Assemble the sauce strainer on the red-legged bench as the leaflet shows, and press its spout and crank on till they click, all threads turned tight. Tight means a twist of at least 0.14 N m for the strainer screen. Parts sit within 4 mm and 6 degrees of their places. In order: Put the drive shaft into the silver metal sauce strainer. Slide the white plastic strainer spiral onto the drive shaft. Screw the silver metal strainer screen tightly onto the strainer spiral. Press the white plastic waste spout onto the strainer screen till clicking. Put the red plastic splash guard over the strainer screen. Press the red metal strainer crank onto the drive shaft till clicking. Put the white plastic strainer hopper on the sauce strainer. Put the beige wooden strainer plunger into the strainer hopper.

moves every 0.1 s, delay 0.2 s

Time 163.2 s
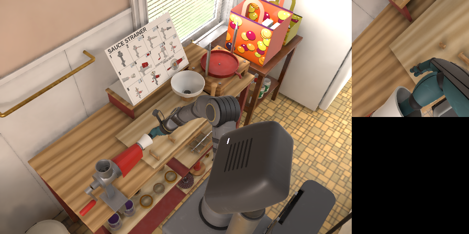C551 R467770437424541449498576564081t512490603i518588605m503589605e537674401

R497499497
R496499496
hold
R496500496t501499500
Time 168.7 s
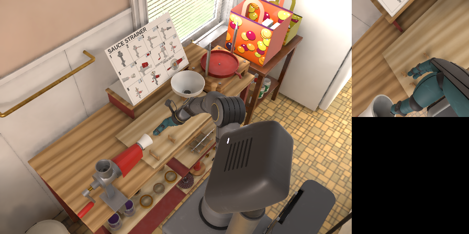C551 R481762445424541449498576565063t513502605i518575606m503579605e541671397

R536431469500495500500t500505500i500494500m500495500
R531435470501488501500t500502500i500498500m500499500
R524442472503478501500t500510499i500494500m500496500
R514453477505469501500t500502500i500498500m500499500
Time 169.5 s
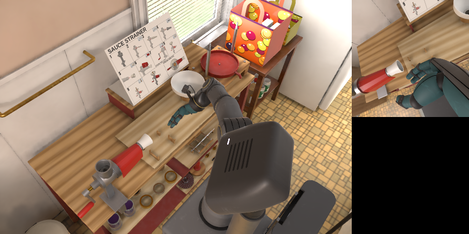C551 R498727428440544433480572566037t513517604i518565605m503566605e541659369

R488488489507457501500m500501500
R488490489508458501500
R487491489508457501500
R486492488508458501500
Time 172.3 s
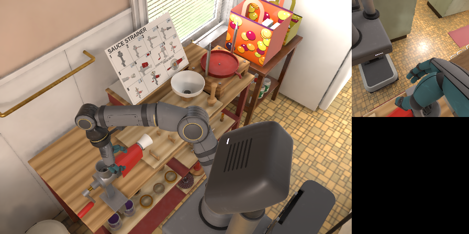C551 R455723386541582540492547412042t513512604i518567605m504567605e513671386

R459536478496457508500
R459536478496457508500
R459536479496457508500
R459535479496458508500
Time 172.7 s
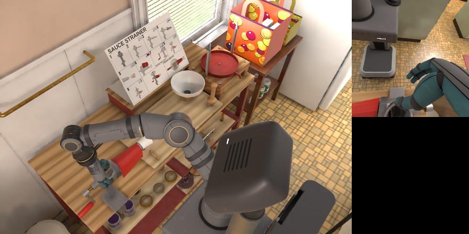C551 R442734379516586548527543414042t513512604i518567605m504567605e502679386

R460535481497459508500
R465535486497465506500e476528492
R471532492498473505500e480526495
R481524496499483503500e487520498
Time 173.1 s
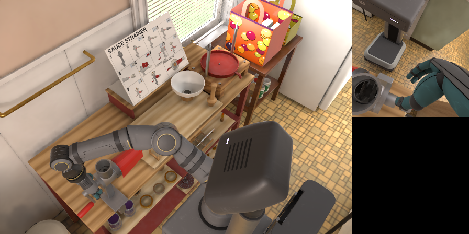C551 R429745373488588546558543431042t513512604i518567605m504567605e493687383

R490514499499491502500e494510499
hold
hold
hold
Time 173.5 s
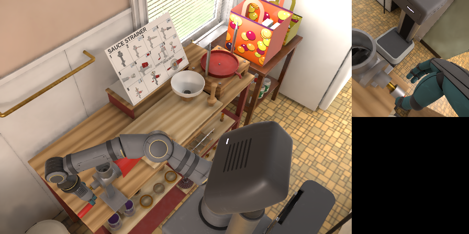C551 R421753370475588540571545445042t513512604i518567605m504567605e488694382

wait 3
R501499501
hold
hold
R501501502t500501500i500499500m500499500
R500504503t500508500i500495500m500498500
R499508505t500502500i500498500
R498511507t500505500i500497500
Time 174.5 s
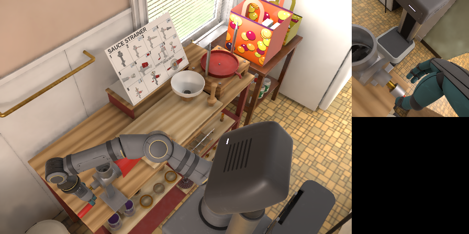C551 R421754370474588539571545446042t513512604i518567605m504567605e488694382

R497513507t501514497i500491498m500494499
R497513507t500502500i500498500m500499500
R497512506t500496500i500501500m500499500
R498509505t499492501i500504501
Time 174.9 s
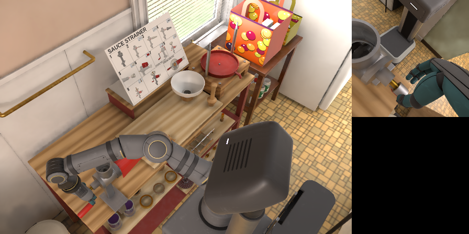C551 R420757372474588539571545446031t513519604i518562605m504564605e487695382

R499506504
hold
hold
hold
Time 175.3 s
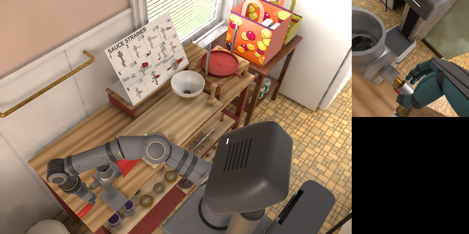C551 R419760373474588539571545446033t513517604i518562605m504563605e487697383

hold
Rt500505500i500495500m500496500
hold
Ri500495500m500496500
Rt500504500i500495500m500496500
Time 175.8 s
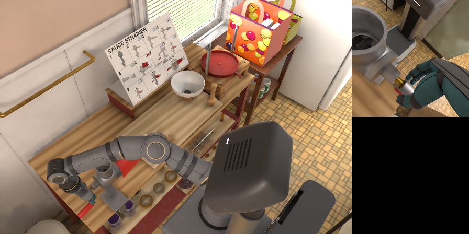C551 R419760374474588539571545446030t513518604i518560605m504561605e487697383

Rt500503500i500495500m500496500
Rt500503500i500495500m500496500
Rt500499500i500500499m500496500
Ri500498499m499500500
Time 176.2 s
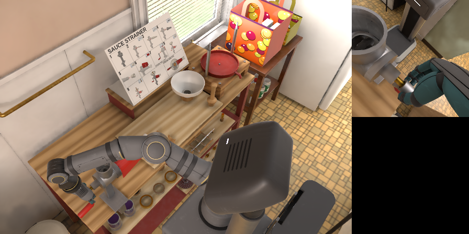C551 R419760373474588539571545446022t513522604i518556606m504557605e487697383

Rt501510498i499492498m500498499
Rt502520494i499486496m500495498
Rt503527490i499481493m501492496
Rm500492497
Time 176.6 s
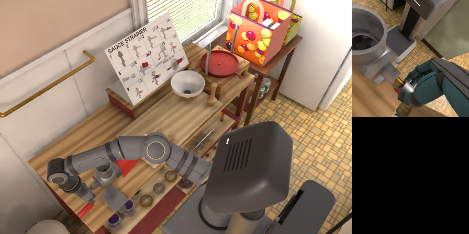C551 R419760373474588539571545446020t513523604i518554605m503555605e487697383

Ri499481493m500491497
hold
hold
hold
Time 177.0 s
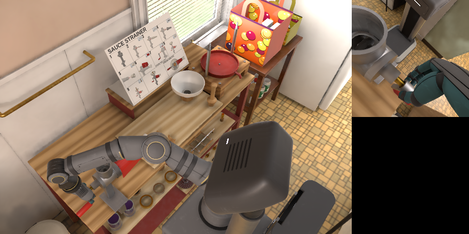C551 R419760374474588539571545446017t513524604i517554605m503554605e487697383

R501499501499499502500
R501499501497499503500
R501499502495499505500
R502499502492499506500
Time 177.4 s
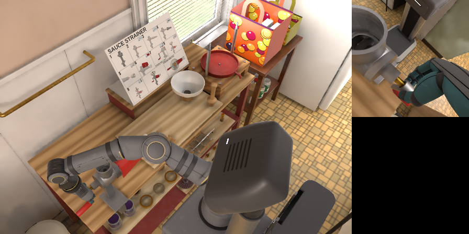C551 R419760373473588539571545446017t513524604i516554605m503554605e487697383

R502499502491499508500
R502498502490499508500
R502498502490499509500
R502498502490499508500
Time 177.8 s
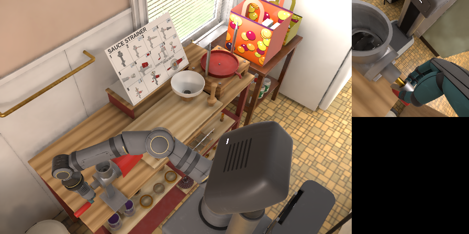C551 R419760374468589532569545443017t513524604i516554605m503554605e489695386

R502498502492499507500t502524491m500493497
R501498502493499506500
hold
hold
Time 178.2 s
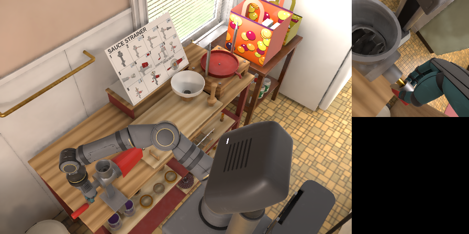C551 R419760374460589524566545440017t513524604i516554605m503554605e494693392

R501499501
hold
hold
hold
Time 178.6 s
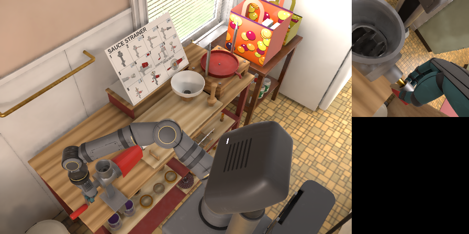C551 R419760374458588521565545439017t512524604i516554605m503554605e495692393

R500499500502500499500
R500498500503500497500
R500498500504500497500
hold
R501499501
